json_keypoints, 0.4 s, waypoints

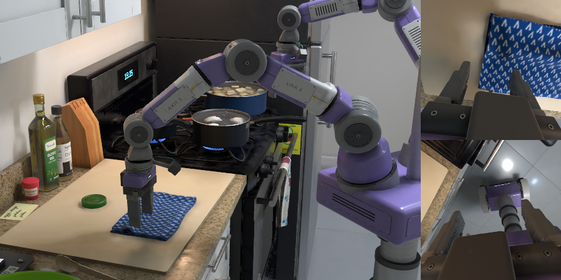R 421 84 272, 0 0 -100, 0 -100 0, 94. L 258 657 65, 0 0 -100, 66 -76 0, 65. Camera -984 1217 731, 81 -49 -33, -52 -85 0
{"right": {"points": [421.3, 84.1, 392.5, 421.3, 141.1, 272.5, 421.3, 27.1, 272.5]}, "left": {"points": [258.4, 656.6, 184.8, 286.0, 624.3, 64.7, 230.0, 688.8, 64.9]}}

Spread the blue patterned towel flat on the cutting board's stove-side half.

{"right": {"points": [421.2, 83.8, 392.6, 421.2, 140.8, 272.6, 421.2, 26.8, 272.6]}, "left": {"points": [259.8, 660.3, 151.8, 272.5, 644.5, 31.7, 246.0, 675.8, 31.8]}}
